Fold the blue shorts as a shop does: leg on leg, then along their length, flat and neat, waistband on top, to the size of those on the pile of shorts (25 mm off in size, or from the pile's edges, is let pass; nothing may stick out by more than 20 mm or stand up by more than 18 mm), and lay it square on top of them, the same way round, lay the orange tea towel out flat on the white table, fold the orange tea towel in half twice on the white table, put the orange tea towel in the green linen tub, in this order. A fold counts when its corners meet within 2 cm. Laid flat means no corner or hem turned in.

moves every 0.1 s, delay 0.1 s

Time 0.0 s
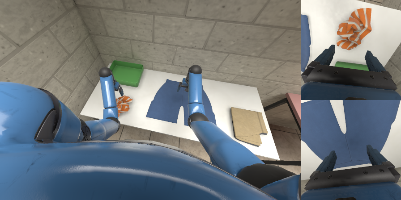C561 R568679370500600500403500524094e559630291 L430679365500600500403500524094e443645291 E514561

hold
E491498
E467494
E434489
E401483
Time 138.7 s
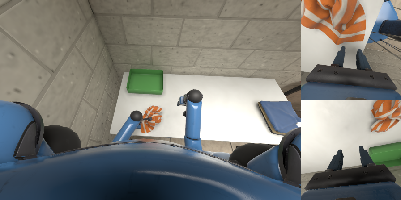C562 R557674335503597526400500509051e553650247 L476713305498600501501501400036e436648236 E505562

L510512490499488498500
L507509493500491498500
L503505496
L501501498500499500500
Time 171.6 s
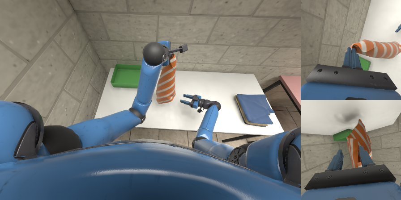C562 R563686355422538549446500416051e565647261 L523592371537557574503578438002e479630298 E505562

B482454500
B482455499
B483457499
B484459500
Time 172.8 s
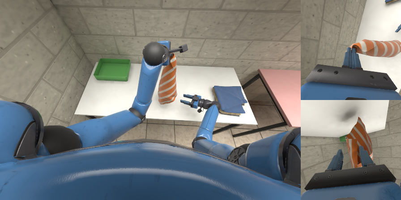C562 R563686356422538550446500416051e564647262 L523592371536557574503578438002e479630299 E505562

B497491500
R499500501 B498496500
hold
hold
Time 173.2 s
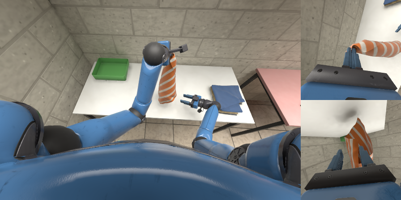C562 R563686355422538550446500416051e564647262 L523592371536557574503578438002e479630298 E505562

hold
hold
hold
hold
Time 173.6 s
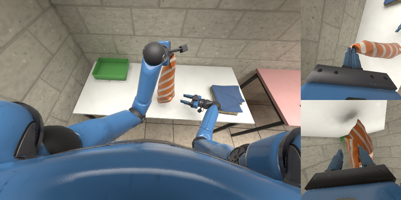C562 R563686355422538549446500416051e566647262 L523592371537557574503578438002e480630298 E505562

hold
hold
hold
hold
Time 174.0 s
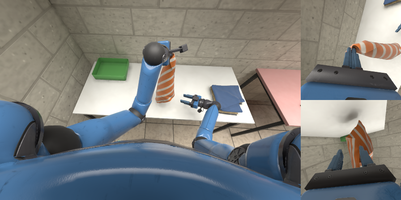C562 R563686355422538550446500416051e565647262 L523592371537557574503578438002e479630298 E505562

hold
hold
hold
hold
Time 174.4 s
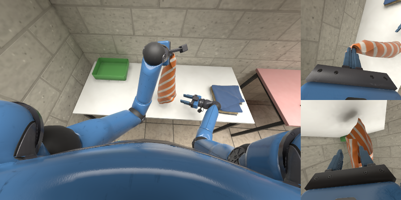C562 R563686355422538549446500416051e565647262 L523592371537557574503578438002e480630298 E505562

hold
hold
hold
hold
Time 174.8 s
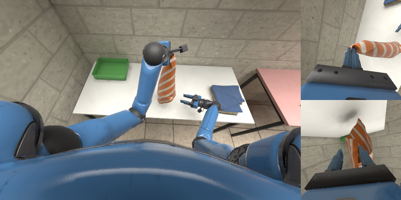C562 R563686355422538549446500416051e565647262 L523592371537557574503578438002e480630298 E505562

hold
hold
hold
hold
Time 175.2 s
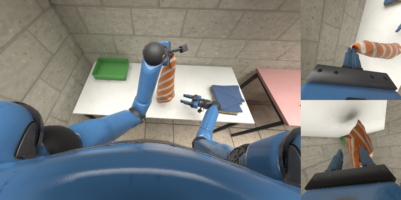C562 R563686355422538549446500416051e565647262 L523592371537557574503578438002e480630298 E505562

hold
hold
hold
hold
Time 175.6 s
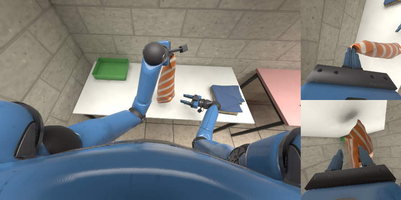C562 R563686355422538549446500416051e565647262 L523592371537557574503578438002e480630298 E505562

hold
hold
hold
hold
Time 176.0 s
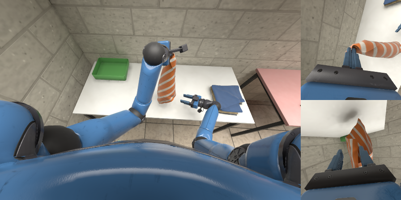C562 R563686355422538549446500416051e565647262 L523592371537557574503578438002e480630298 E505562

hold
hold
hold
hold
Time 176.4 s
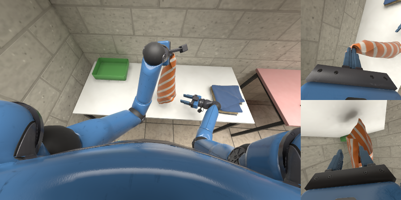C562 R563686355422538549446500416051e565647262 L523592371537557574503578438002e480630298 E505562

hold
hold
hold
hold
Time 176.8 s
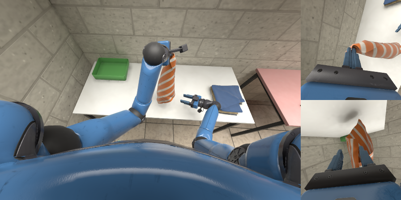C562 R563686355422538549446500416051e565647262 L523592371537557574503578438002e480630298 E505562

hold
L500500500
L499505504
L499510508
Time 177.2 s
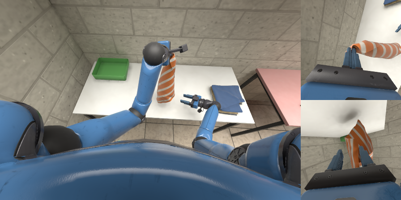C562 R563686355422538549446500416051e565647262 L523592371537557574503578438002e480630298 E505562

L498515512
L497519515
L497519516
L497518516
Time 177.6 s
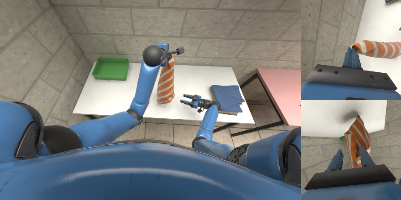C562 R563686355422538550446500416051e565647262 L522600377537557573503578438002e476632297 E505562

L496517517
L497517517
L497517517
L496516518
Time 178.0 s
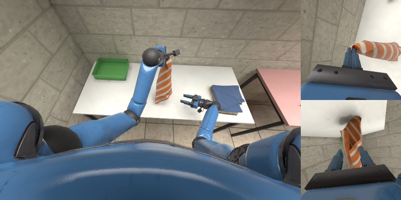C562 R563686355422538550446500416051e565647262 L521608385537557573503578438002e472634296 E505562

L495515519
L495515519
L496515519
L496515519
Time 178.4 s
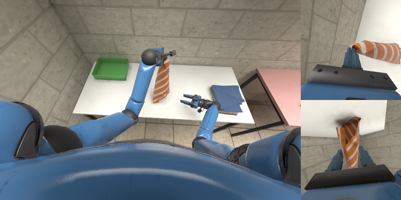C562 R563686355422538550446500416051e565647261 L519615393537557573503578438002e470634297 E505562

L496514519
L495515519
L495515519
L495515519
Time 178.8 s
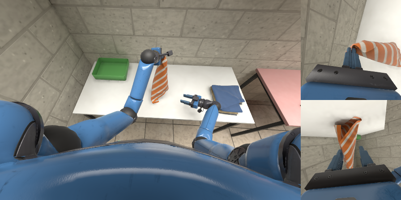C562 R563686355422538550446500416051e565647262 L517622402537557573503578438002e468634299 E505562

L495515519
L496516518
L496515518
L496515519
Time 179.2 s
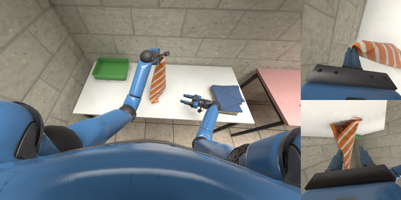C562 R563686355422538550446500416051e565647261 L515629411537557573503578438002e466632302 E505562

L496516518
L495516518
L495515518
L496516518
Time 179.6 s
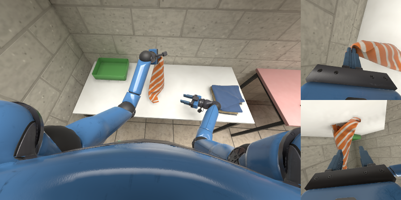C562 R563686355422538550446500416051e565647261 L513636419537557574503578438002e465630305 E505562

L496516518
L495515519
L495515518
L496515518
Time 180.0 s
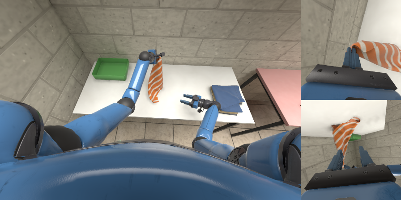C562 R563686355422538550446500416051e565647262 L512644428537557573503578438002e465627310 E505562

L496516518
L495516518
L496515516
L497513514
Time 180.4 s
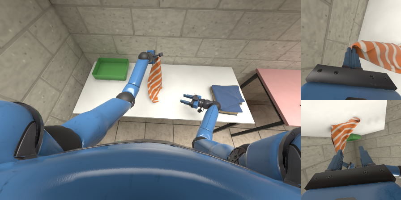C562 R563686355422538550446500416051e565647261 L510651436537557573503578438002e465622316 E505562

L497510512
L497507509
L499503504
hold
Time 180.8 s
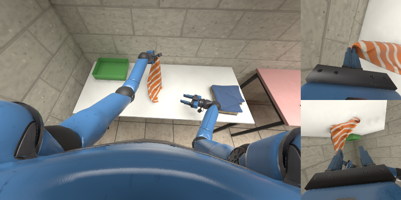C562 R563686355422538550446500416051e565647261 L509655441537557573504578438002e465616321 E505562

hold
hold
hold
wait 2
R494500501498499496500
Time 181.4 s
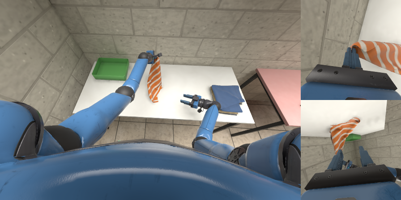C562 R563686355422538549446500416051e565647262 L509655441537557574503578438002e465615321 E505562

R488500503496497492495
R483500505494495488500
R480500506493494485491
R479501507493495485500
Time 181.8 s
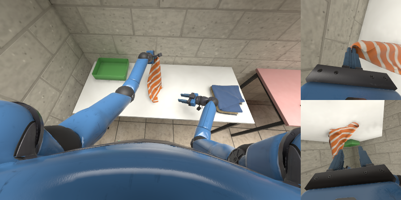C562 R557686357426552542451501413041e563647262 L509655441537557574503578438002e465615321 E505562

R479501507493495485496
R479501507493494484500
R479502507493494484496
R478502508493495485500
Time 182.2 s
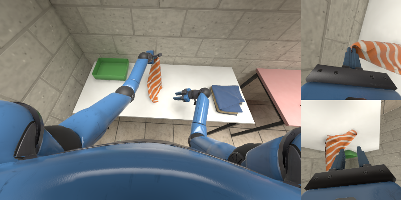C562 R548687360438573529459502409033e561647266 L509655441537557574504578438002e465615321 E505562

R478502508492494485500
R478501509494493485500
R478501509496492485500
R478501509497490486500
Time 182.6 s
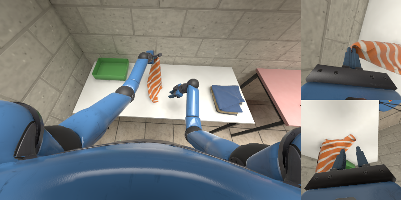C562 R538688364454588516469501405034e557644275 L509655441537557574504578438002e465615321 E505562

R478502510498489486500
R478502511499489486500
R477502512499488486500
R476502512498488486500
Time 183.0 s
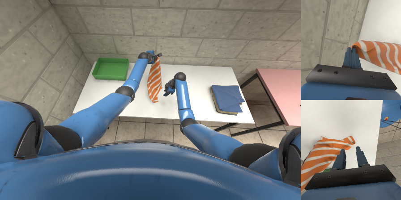C562 R528689369473596507486503401034e551640284 L509655441537557574503578438002e465615321 E505562

R477503512498489487500
R479503512499490488500
R481502511499491489500
R485501508499493491500
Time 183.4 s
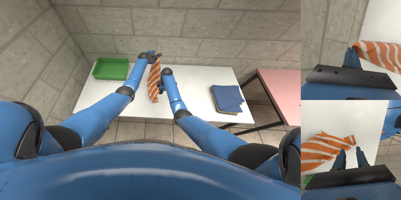C562 R518691375492600501503501400034e542633295 L509655441537557574504578438002e465615321 E505562

R489501506500495493500
R494501503500497496500
R498500501
hold
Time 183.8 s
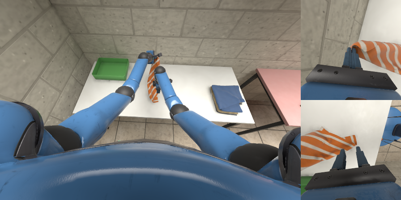C562 R514691377501600500510500401034e536628300 L509655441537557574504578438002e465615321 E505562

hold
L500500500
R500503499e501505499 L499503500e500503501
R500510499e501511499 L499509500e500510500
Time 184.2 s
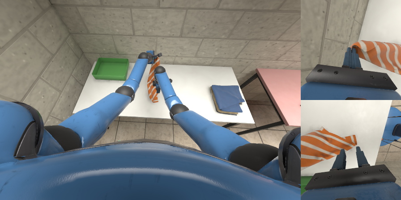C562 R514691377500600500510500400034e536627301 L509655441537557574503578438002e465615321 E505562

R500517500e500518499 L500517499e500517500
R500522500e500521500 L500522500e500520500
R500526500e500521500 L500526500e500520501
R500523500e500520500 L500523500e500519501
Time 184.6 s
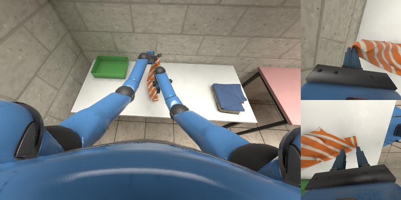C562 R514692377500600500510500400034e536626300 L509656441537557574504578438002e465614321 E505562

R500519500e500520500 L500520500e500519501
R500518500e500520500 L500518499e500519501
R500519500e500520500 L500519499e500519500
R500519500e500520499 L500519499e500519500
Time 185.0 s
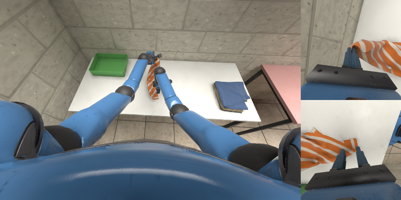C562 R514693377500600500510500400034e536626300 L509657441537557574504578438002e465614321 E505562

R500518500e500520499 L500518500e500519500
R500519500e500520499 L500519500e500519500
R500519500e500520499 L500519500e500519500
R500519500e500521499 L500518499e500520500
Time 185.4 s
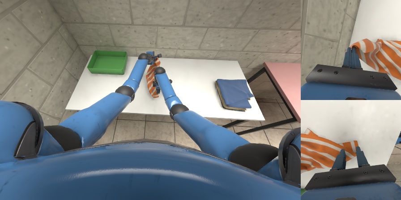C562 R514693377500600500510500400034e536626300 L509657441537557574504578438002e465614321 E505562

R500515500e500521499 L500514499e500521500
R500508499e500517499 L500509499e500516500
L500502500
hold
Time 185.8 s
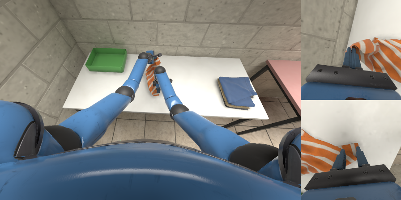C562 R514691377500600500510500400034e536627300 L509655441537557573503578438002e465615321 E505562

hold
hold
hold
hold
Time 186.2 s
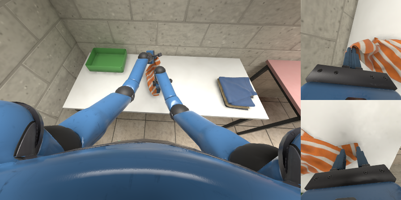C562 R514691377500600500510500400034e536628300 L509655441537557574504578438002e465615321 E505562

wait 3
R500502500
R500504500
R500505499
R500505499
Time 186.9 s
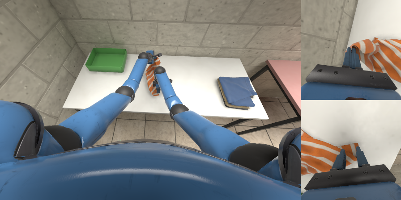C562 R514692377500600500510500400034e536627300 L509655441537557574504578438002e465615321 E505562

R500506499
R500505499
R500505499
R500506500
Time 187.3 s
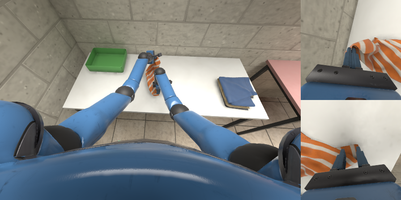C562 R514695377500600500510500400034e536628300 L509655441537557574504578438002e465615321 E505562

R500505500
R500505500
R500506499
R500505499
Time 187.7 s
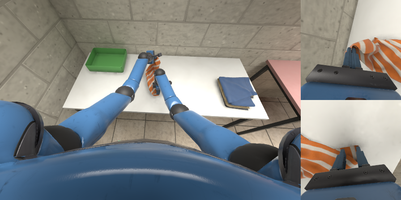C562 R514697377500600500510500400034e536627301 L509655441537557574504578438002e465615321 E505562

R500505500
R500505500
R500505500
R500505500
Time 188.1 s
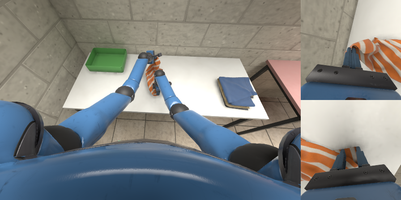C562 R514700377500600500510500400034e536627301 L509655441537557574504578438002e465615321 E505562

R500505500
R500505499501499500497
R500500500500500500500
hold
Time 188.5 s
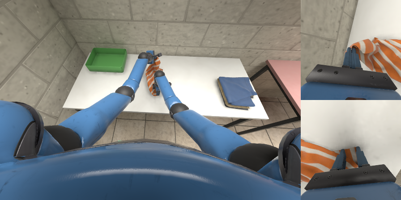C562 R514701377500600501510501401033e536627302 L509655441537557574504578438002e465615321 E505562

R500500500499500500508
hold
hold
hold
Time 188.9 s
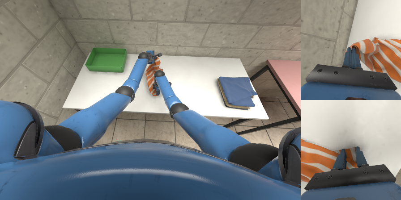C562 R514701377500600500510500401030e536627301 L509655441537557574504578438002e465615321 E505562

hold
R500501499
R500503500
R500504500
R501505499500500500500
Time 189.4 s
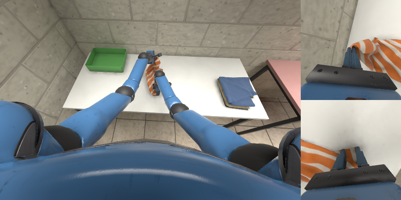C562 R514701377500600500510500401031e536626302 L509655441537557574504578438002e465615321 E505562

hold
R500505499500500500492
hold
hold
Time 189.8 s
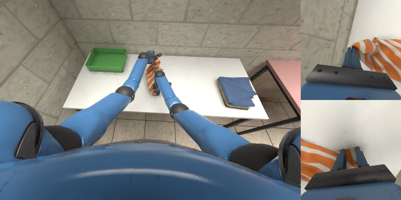C562 R514701377499600501510501401031e536627302 L509655441537557574504578438002e465615321 E505562

R501504499499500499504
R501504498499500499492
hold
hold
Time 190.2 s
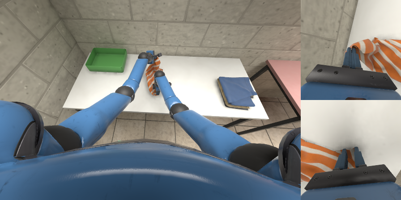C562 R514701377500600501510501401024e536627301 L509655441537557574504578438002e465615321 E505562

hold
hold
hold
R501505498499500500493
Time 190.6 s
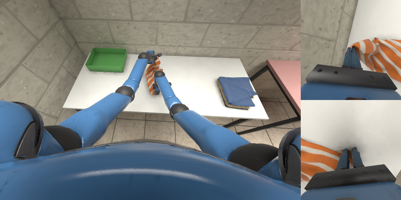C562 R514701377500600501510501401016e536627301 L509655441537557574504578438002e465615321 E505562

hold
R501505498499500500495
hold
R501504498
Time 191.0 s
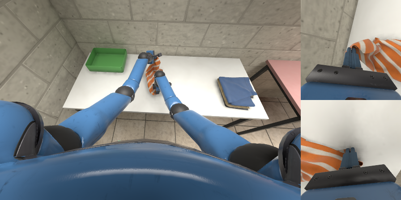C562 R514701377499600501510501401003e536627301 L509655441537557574504578438002e465615321 E505562

hold
R501505498
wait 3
R501504498
hold
hold
L500499500
R501500498e499494501 L500495500e500495500
R501492498e499487501 L500489500e500488500
